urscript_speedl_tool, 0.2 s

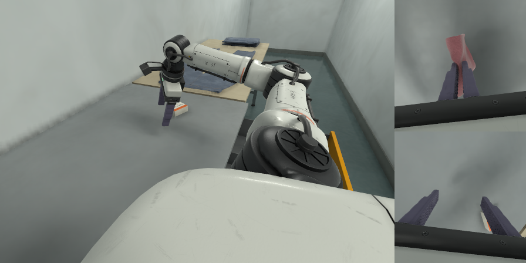R -127 364 634, -28 92 26, -25 -33 91, 94. L -360 201 2, -13 99 5, 36 0 93, 10. Base. Head -74 36. Camera 627, 0 58 81, 100 0 0

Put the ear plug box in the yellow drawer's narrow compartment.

speedl(in_tool([-0.063, 0.086, 0.029, -0.05, 0.06, 0.68]), a=5) # right
rq_move(67) # right
speedl(in_tool([0.000, 0.000, 0.000, 0.00, 0.00, 0.00]), a=5) # left
rq_move(245) # left
set_base([0.000, 0.000, 0.00])
set_head([0.00, 0.00])
